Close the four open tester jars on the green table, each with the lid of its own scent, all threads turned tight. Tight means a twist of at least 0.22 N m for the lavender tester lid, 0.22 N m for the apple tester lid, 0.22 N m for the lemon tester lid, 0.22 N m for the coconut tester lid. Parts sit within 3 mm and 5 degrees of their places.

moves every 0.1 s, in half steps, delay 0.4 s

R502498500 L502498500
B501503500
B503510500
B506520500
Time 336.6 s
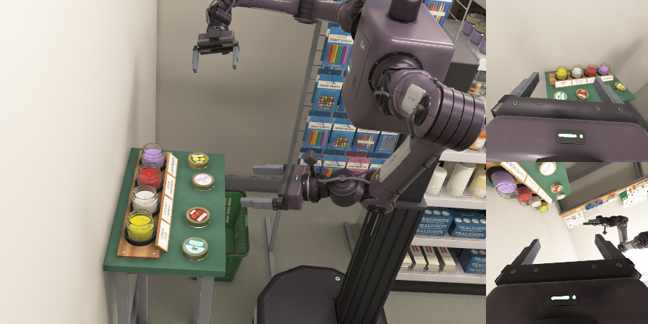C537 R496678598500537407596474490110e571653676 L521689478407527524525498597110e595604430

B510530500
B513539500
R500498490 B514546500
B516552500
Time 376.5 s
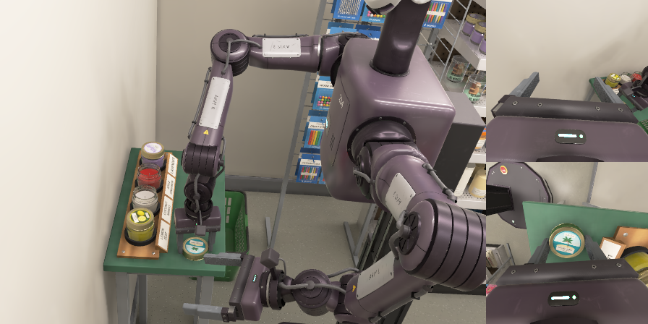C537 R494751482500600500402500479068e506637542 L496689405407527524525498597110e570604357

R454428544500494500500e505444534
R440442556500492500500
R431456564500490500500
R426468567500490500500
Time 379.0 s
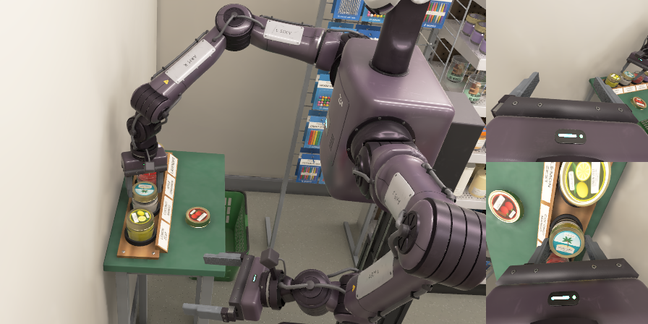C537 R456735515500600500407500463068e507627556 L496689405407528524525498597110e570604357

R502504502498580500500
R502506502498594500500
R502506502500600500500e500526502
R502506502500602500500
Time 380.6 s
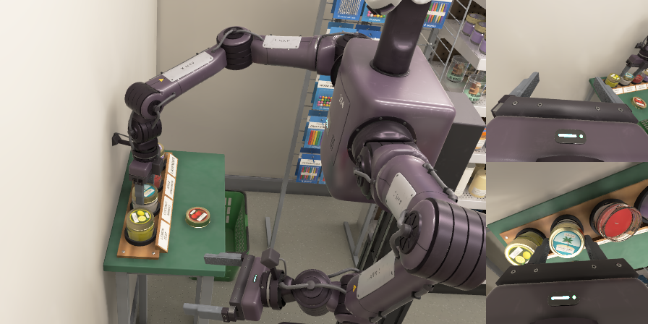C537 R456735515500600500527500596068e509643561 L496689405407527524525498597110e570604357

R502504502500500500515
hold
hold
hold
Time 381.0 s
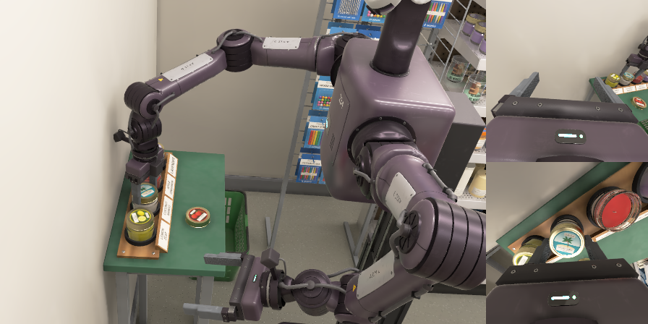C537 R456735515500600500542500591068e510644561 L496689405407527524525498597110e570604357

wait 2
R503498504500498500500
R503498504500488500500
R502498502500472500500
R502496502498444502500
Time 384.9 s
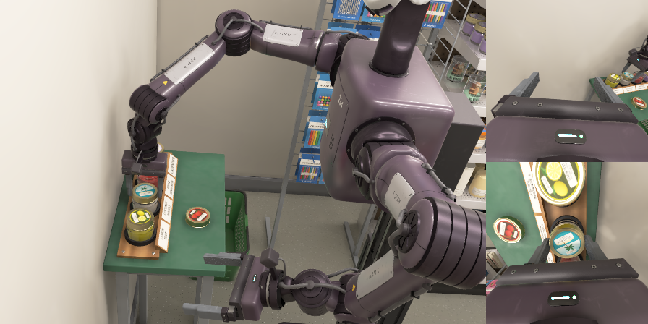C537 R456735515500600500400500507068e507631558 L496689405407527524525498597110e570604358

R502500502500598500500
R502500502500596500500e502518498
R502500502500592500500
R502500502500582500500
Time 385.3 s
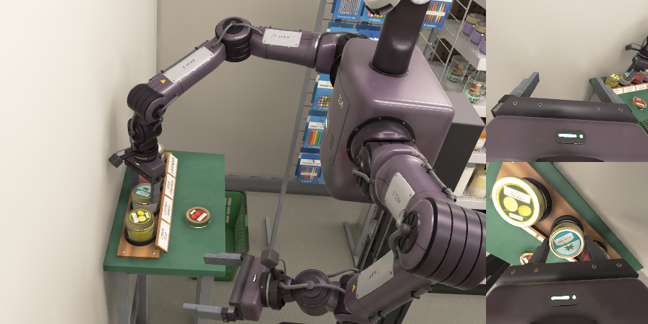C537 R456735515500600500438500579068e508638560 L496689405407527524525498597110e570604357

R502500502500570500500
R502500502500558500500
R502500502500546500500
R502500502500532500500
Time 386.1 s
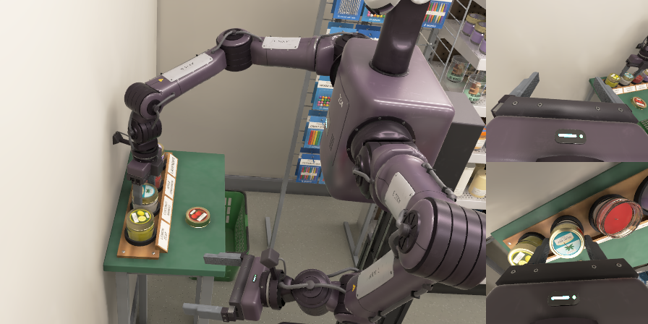C537 R456736515500600500535500594068e510644562 L496689405407527524525498597110e570604357

hold
hold
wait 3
R504498501
R504486501500492500500
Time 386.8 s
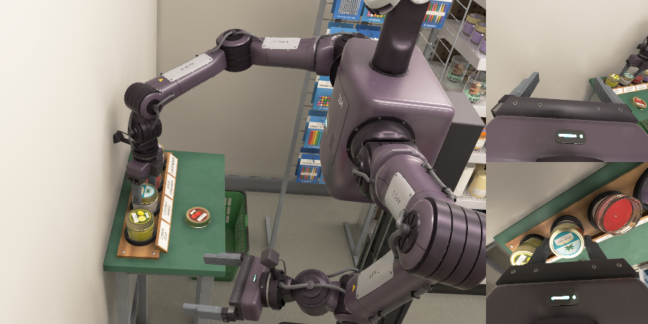C537 R456736515499600500537500593073e510644562 L496689405407527524525498597110e570604357

R507472503500478500500
R518460501500456500500e498458511
R538460498500436500500e499436516
R564474498500420500500e504442528
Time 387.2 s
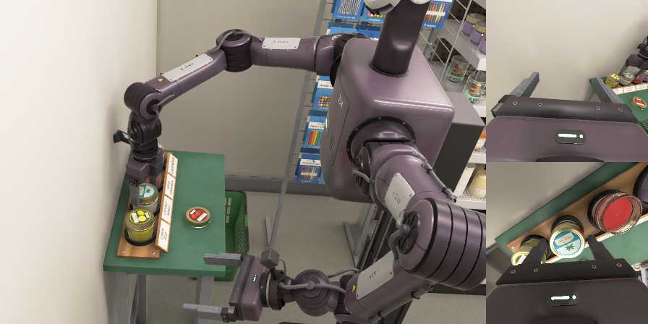C537 R456735515500600500538500592083e510644562 L496689405407527524525498597110e570604357

R585496499500410498500e509466533
R593506499500406498500e513482532
R588510496500406500500e511486529
R583528497500406500500
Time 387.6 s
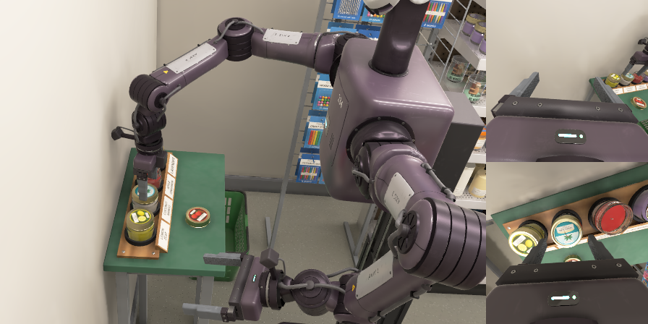C537 R460728515499600500508500600083e510636565 L496689405407527524525498597110e570604357

R572540497500406500500
R556540497500406500500
R540534498500408500500
R526524498500416500500
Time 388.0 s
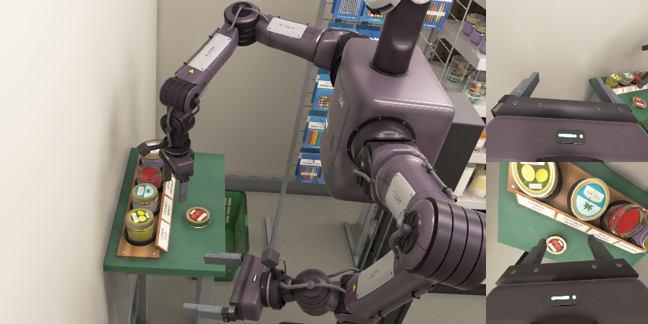C537 R481730513499600500434500575083e513630573 L496689405407527524525498597110e570604358

R516514501500428498500
R509506503500448500500
R506502501498468500500
R506502501
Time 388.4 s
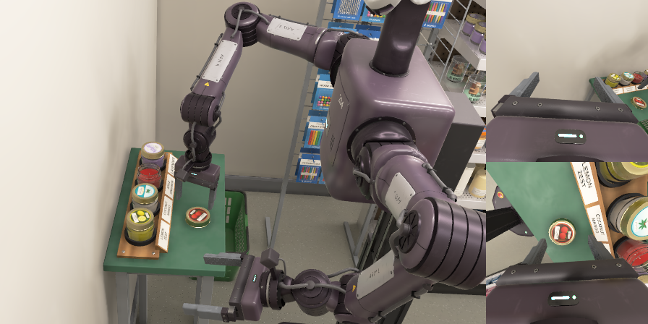C537 R491737512499600500403499522083e513631573 L496689405407527524525498597110e570604358

R505502503500496500500
hold
hold
hold
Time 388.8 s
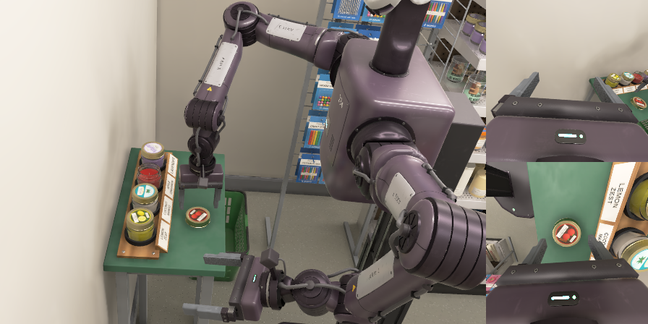C537 R493740512500600499402500480083e513630572 L496689405407527524525498597110e570604358

hold
R500520502
R500540502e494520485
R500542500e494520485
R500534500e496522488
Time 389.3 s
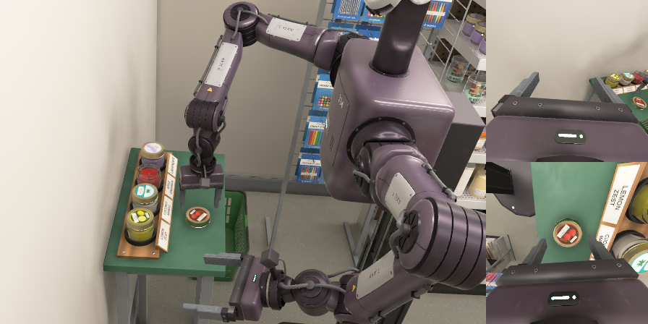C537 R494740512500600500402500479083e513630572 L496689405407527524525498597110e570604358

R502524502e496514490
R502512502e497504492
R502504502e500502500
R502502502
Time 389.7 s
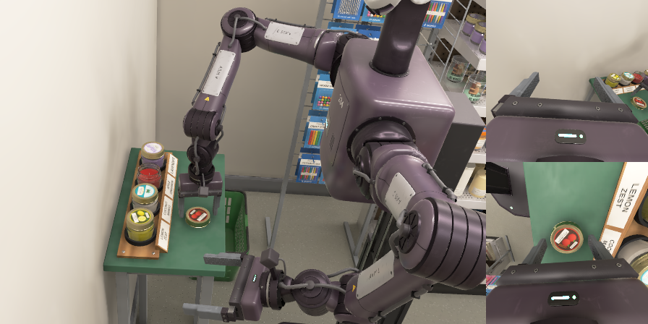C537 R493748512500600500402500479083e512635570 L496689405407528524525498597110e570604358

hold
hold
hold
R503498504500500500460
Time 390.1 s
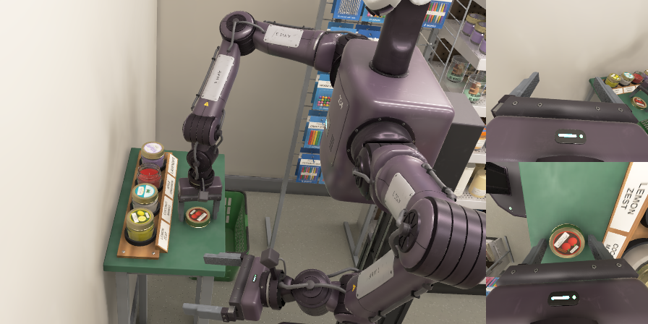C537 R493750512500600500402500479083e511636569 L496689405407527524525498597110e570604358

R503498504500500500460
R502498502500500500460
hold
hold
R502500502500500500460
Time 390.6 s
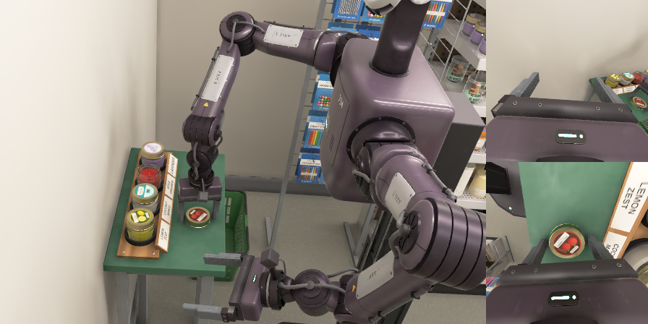C537 R493751512500600500402500479083e511636569 L496689405407527524525498597110e570604357

R502500502500500500490
R502500502500500500490
R502496502500500500490
R502480502
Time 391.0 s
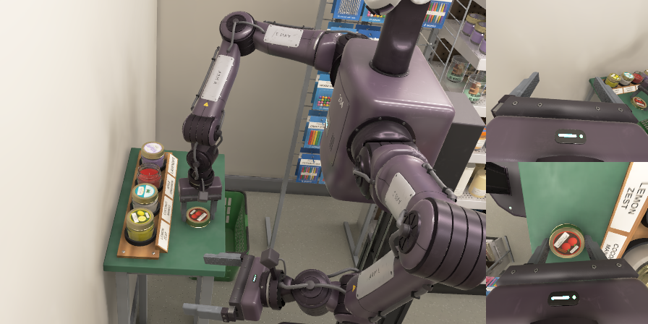C537 R493750512500600500402500479068e511636569 L496689405407527524525498597110e570604357

R499458504
R488434512
R475422522500498500500
R455428537500494500500
R437442549500490500500
R428456556500490500500e510468513
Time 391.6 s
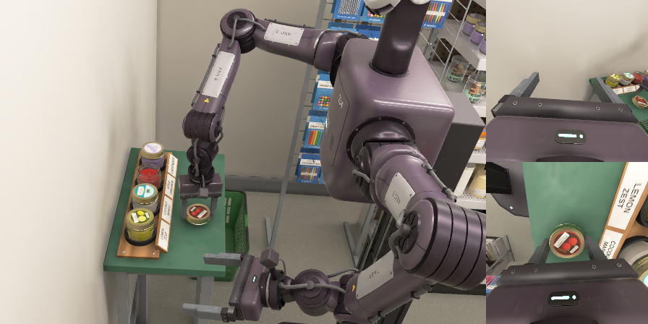C537 R493746512500600500402500479068e512633570 L496689405407527524525498597110e570604357

R424468559500490500500e504474501
R420480559500490502500e499486494
R423490561500492502500
R428494556500492502500
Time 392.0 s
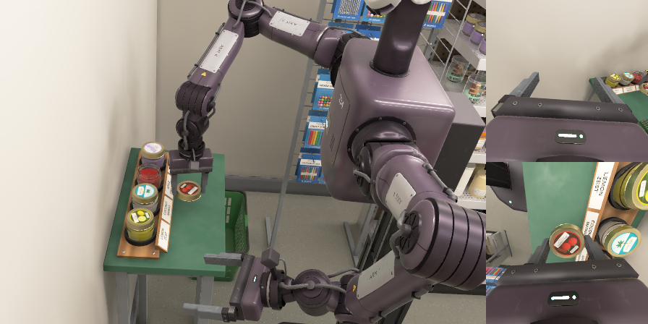C537 R483731519500600500403500475068e515624576 L496689405407527524525498597110e570604357

R437498549500490500500
R457506533e490520485
R479514520500496502500e493524491
R494514511e495516493
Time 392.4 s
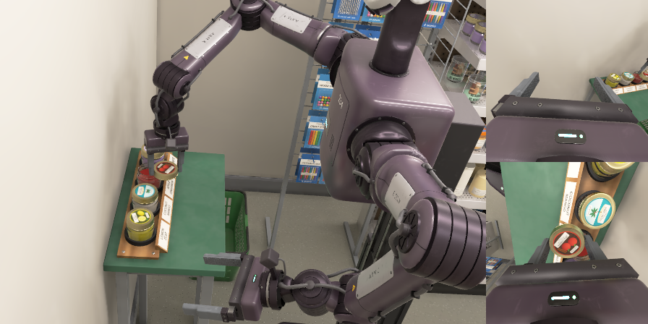C537 R466726533500600500405500468068e516621576 L496689405407527524525498597110e570604358

R501508504e497508496
R502504502e497508496
hold
R502500502
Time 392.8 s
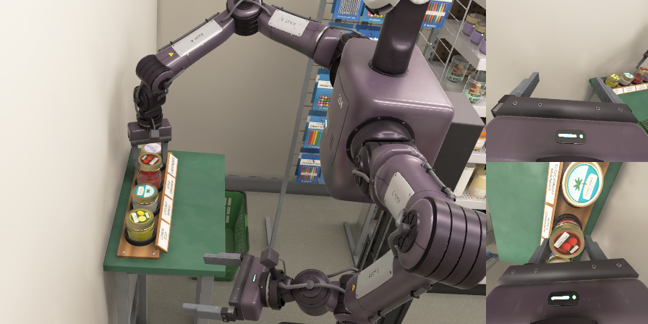C537 R456728540500600500407500463068e514624574 L496689405407528524525498597110e570604358

hold
hold
hold
hold
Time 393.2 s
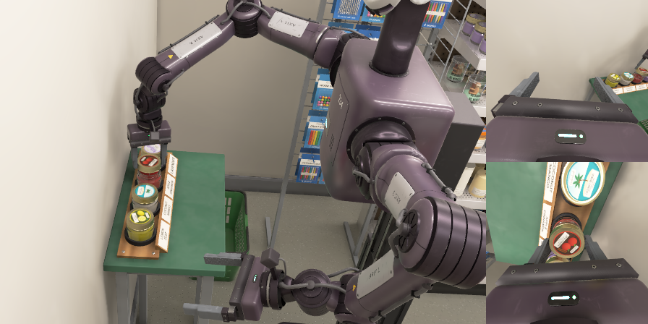C537 R455729540500600500407500463068e514625574 L496689405407528524525498597110e570604358

R502512502
R502524500
R504526499
R502520502500500500500
R502514502
R502506502500502500500
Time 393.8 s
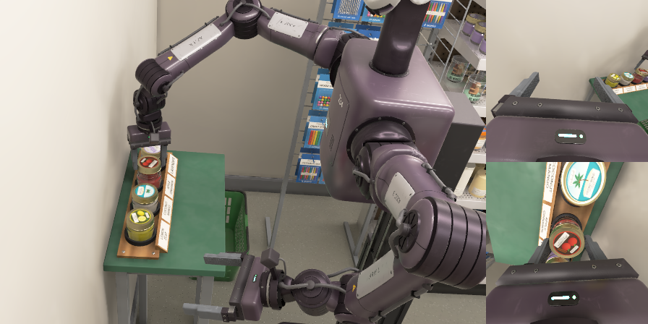C537 R455731540500600500407500463068e513626573 L496689405407527524525498597110e570604358

R502504502500514500500
R502504502500530500500
R502504502500554500500
R502506502500578502500
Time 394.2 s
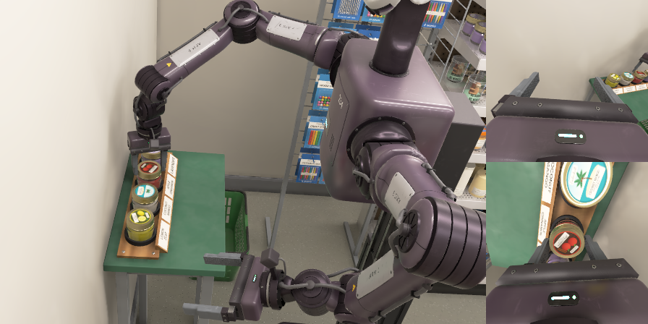C537 R456735540500600500407500464068e513628572 L496689405407527524525498597110e570604358

R500506502500594502500
R500506502500600500500e502522500
R500506502500602500500
R500506502500604502500
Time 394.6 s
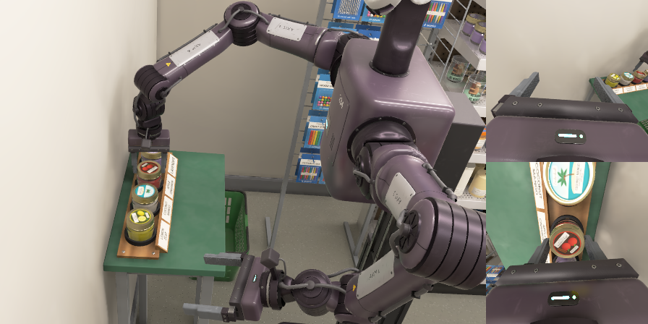C537 R456735540500600500400500493068e513630573 L496689405407527524525498597110e570604358

R500506502500604502500
R502506502500602500500
R502506502500602500500e502520500
R502506502500602500500
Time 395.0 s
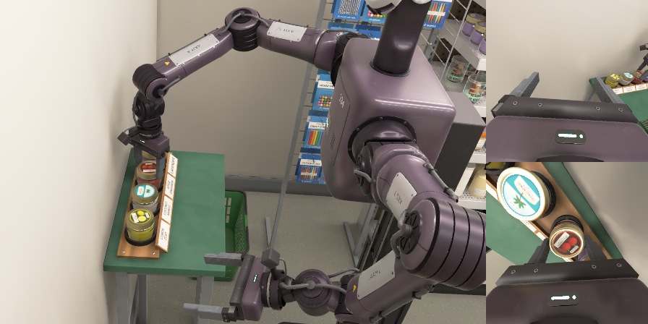C537 R455735540500600500429500570068e514636575 L496689405407527524525498597110e570604357

R502506502500592500500
R502506502502578500500
R502504502502556500500
R502504502500536500500
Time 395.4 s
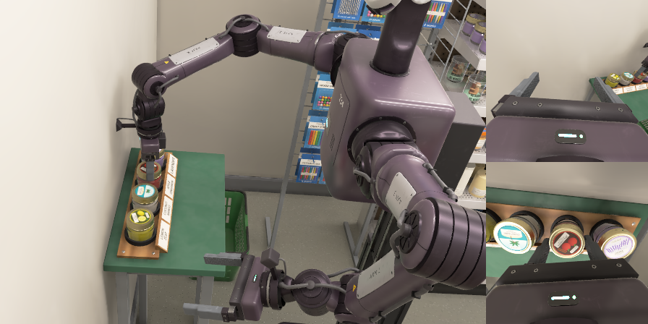C537 R455735540500600499498501600068e515641576 L496689405407527524525498597110e570604357

R502504502500518500500
hold
hold
R502504502502500500515
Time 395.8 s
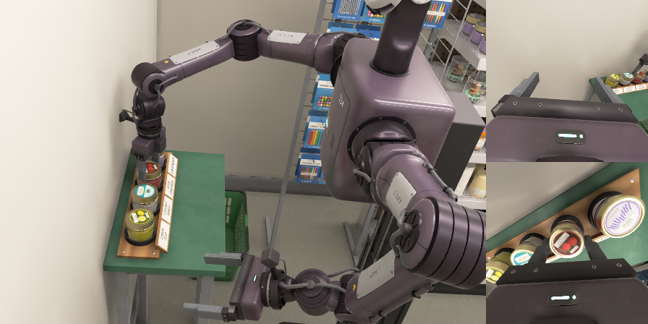C537 R455735540500600499538501592068e516643576 L496689405407527524525498597110e570604357

hold
hold
hold
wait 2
R502498502500498500500
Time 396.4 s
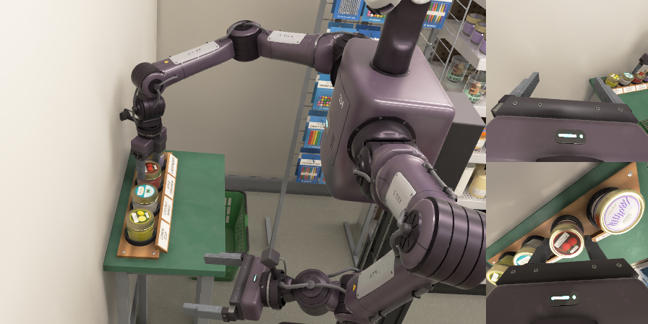C537 R455735540500600500542500591068e516644576 L496689405407527524525498597110e570604357

R504498501500488500500
R502498502500472500500
R502498502498444500500e495484495
R502498502498420500500
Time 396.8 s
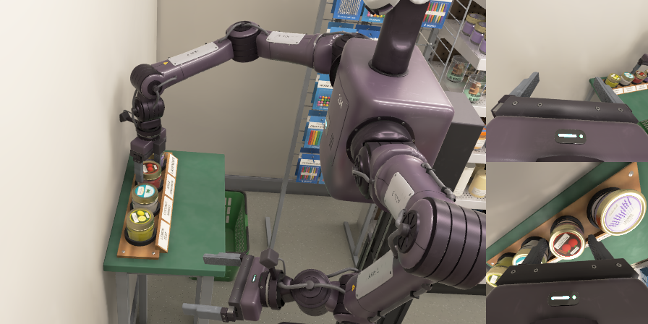C537 R455736540500600500542500591083e516644576 L496689405407528524525498597110e570604357

R502496502500408500500
R502498502500402500500
R502498502500400502500
R504498501500400502500e491474491
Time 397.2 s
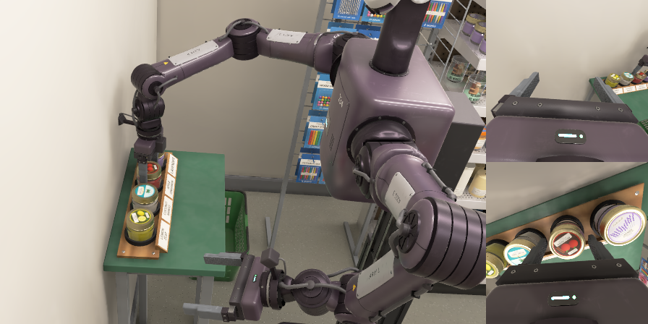C537 R455736540500600500512500599083e515642576 L496689405407527524525498597110e570604357

R504498501500400500500
R502496502500398500500
R502498502500400500500
R502498502500402500500
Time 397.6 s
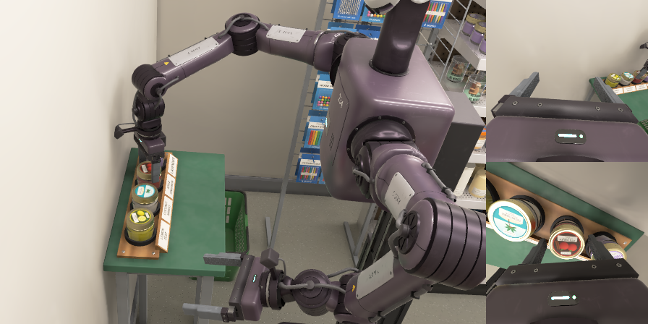C537 R455736540500600500441500581083e515639575 L496689405407528524525498597110e570604357

R502498502500410500500
R502498502498422500500e494480489
R504498501500444500500
R502498502500468500500
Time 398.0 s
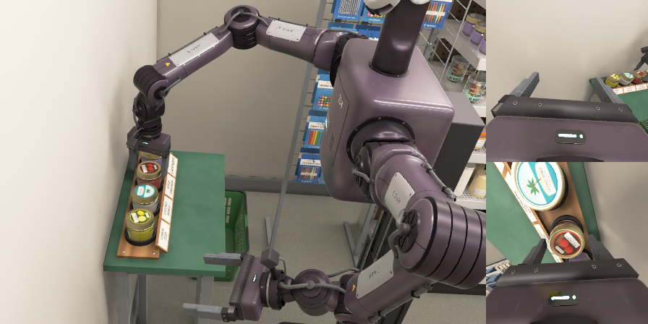C537 R456736540500600500400500508083e513632574 L496689405407527524525498597110e570604358

R502498502500486500500
hold
hold
hold
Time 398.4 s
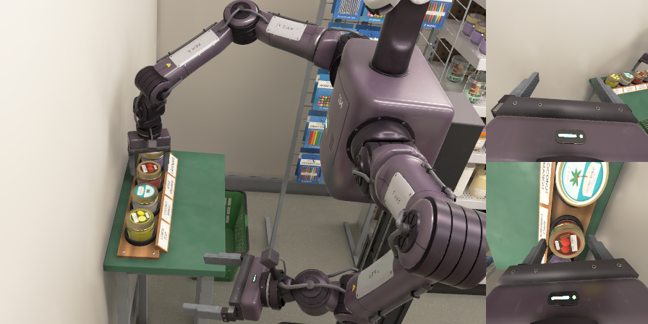C537 R456735540500600500406500467083e513629572 L496689405407527524525498597110e570604358

R502500502500500500460
R502500502500500500460
R502500502500500500460
hold
R502498502498500500460
R502498502498500502460
R502498502500500502490
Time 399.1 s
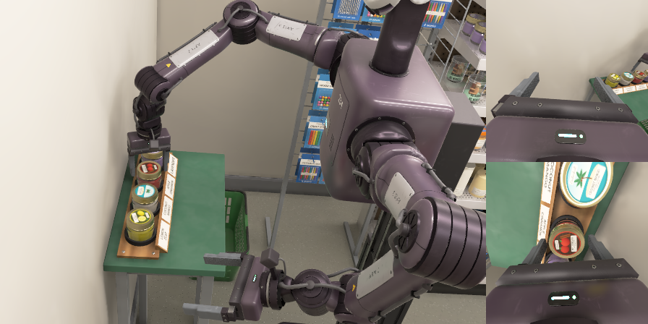C537 R455735540500600500407500463083e513629572 L496689405407527524525498597110e570604358

R502498502500500502490
R502498502498506502490
R502498502500516500500
R502498502500538502500
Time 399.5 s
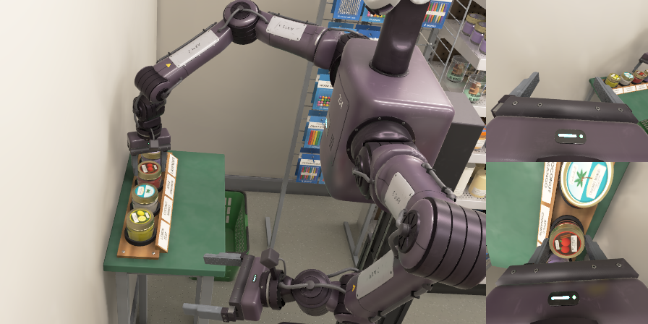C537 R456735540501600500407501463067e513629572 L496689405407528524525498597110e570604358

R502498502500562502500
R502498502500580502500
R502498502498590502500
R502498502500596502500e500518502
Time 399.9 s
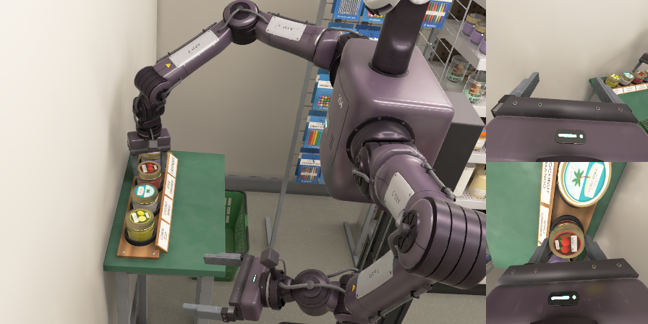C537 R456735540500600500404500472067e513630572 L496689405407527524525498597110e570604358

R502498502500598502500
R502498502500598502500
R502498502500598502500
R502498502500598502500
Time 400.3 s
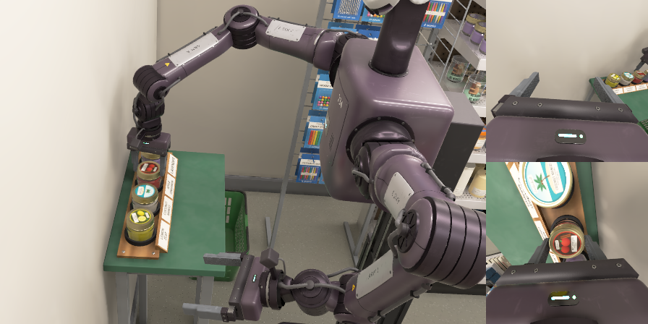C537 R456736540500600500406500533067e514634574 L496689405407528524525498597110e570604358

R502498502500594500500e499516496
R502498502502588500500
R502498502502578500500
R502498502502564500500
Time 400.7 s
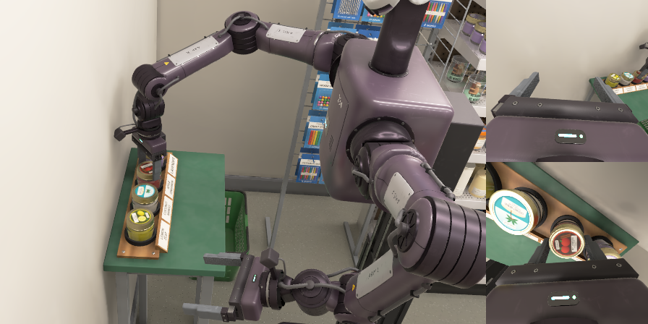C537 R455736540500600500446501584067e515638576 L496689405407528524525498597110e570604358

R502498502502550500500
R502498502502538500500
R502498502502526500500
R502498502502516500500
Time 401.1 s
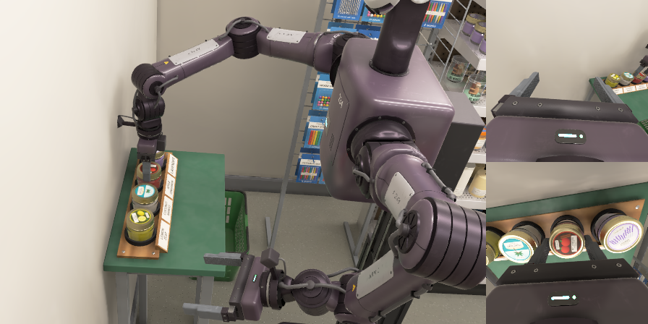C537 R455736540500600499509501600067e516642576 L496689405407527524525498597110e570604357

hold
hold
R502498502502506500515
hold
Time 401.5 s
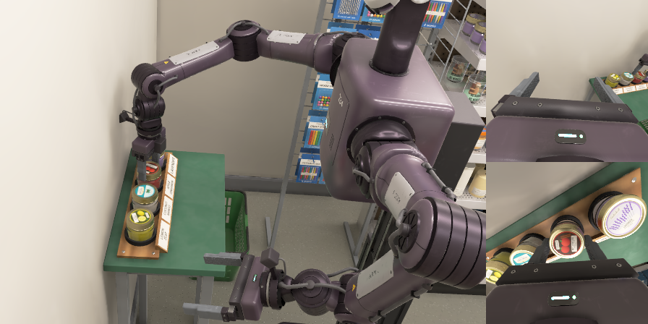C537 R455736540500600499536501593067e516644576 L496689405407527524525498597110e570604357

hold
hold
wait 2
R502496502
R502486502
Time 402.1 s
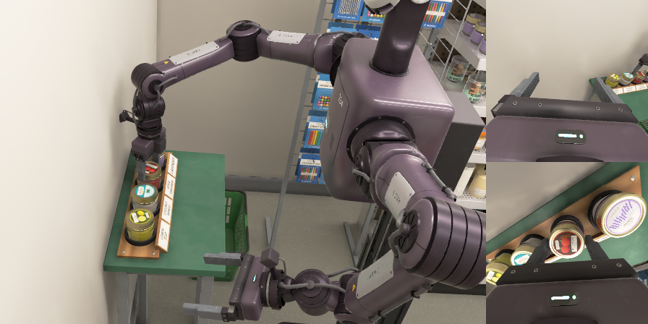C537 R455736540500600499538501593079e516644576 L496689405407527524525498597110e570604357

R504470501
R508450501497500505500e507474521
R516438501493500509500
R535440503491500518500
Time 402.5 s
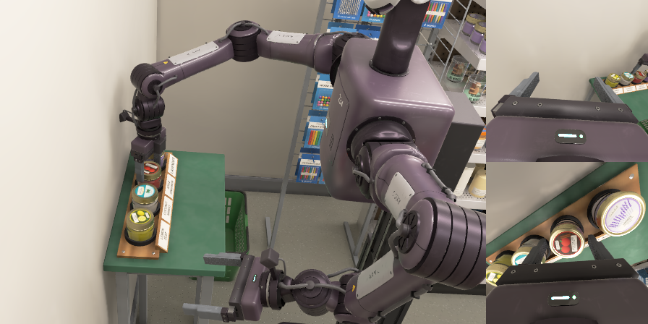C537 R455735540500600500539500592082e516644576 L496689405407527524525498597110e570604357

R553446502486500525500
R563456500479500534500
R564462498474500543500
R564464496469500549500
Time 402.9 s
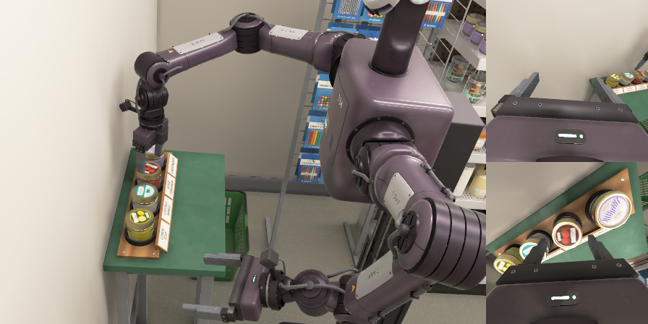C537 R457724540495600497539505592082e522638586 L496689405407528524525498597110e570604358

R560464495468498554500
R545468493468498554500
R531474493469500549500
R518480497478500538500
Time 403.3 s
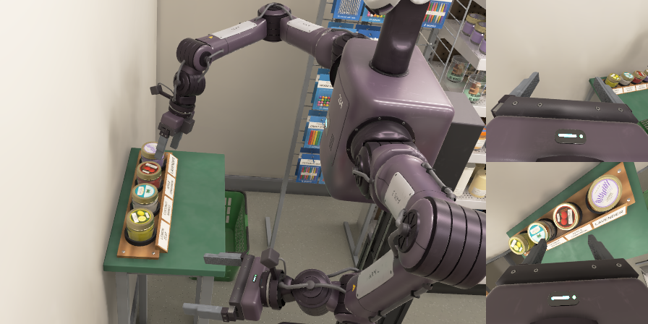C537 R470715540467593482535530589082e549638608 L496689406407527524525498597110e570604358

R510488500486500527500
R506494499492500515500
R504498499
hold
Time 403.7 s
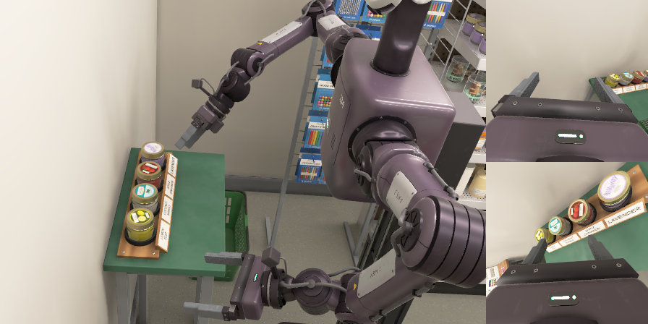C537 R480708539436568464518558579082e576635615 L496689406407527524525498597110e570604357

hold
hold
hold
R502500500
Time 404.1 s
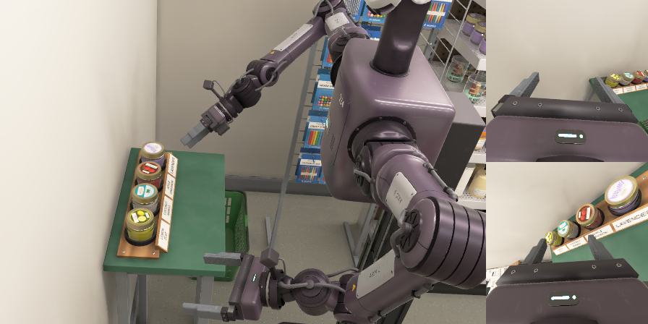C537 R480707538430560461512563577082e578634615 L496689406407528524525498597110e570604357

R502500498
hold
hold
hold
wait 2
